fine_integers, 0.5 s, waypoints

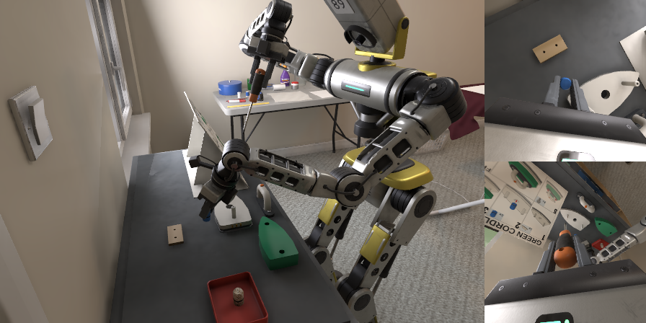R 346 -158 371, 39 8 -92, -59 78 -18, 33. L 594 9 83, 31 -37 -88, -79 -62 -1, 20. Base. Camera 783 717 574, -35 -83 -43, -91 41 -4
34644,-15754,37129,-9161,25741,-770,3256,59408,904,8308,25727,-12549,6635,2039,0,0,0

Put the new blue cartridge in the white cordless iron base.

34631,-15759,37149,-9157,25731,-773,34,51016,-4926,8476,23245,-16316,5235,108,0,1,-3
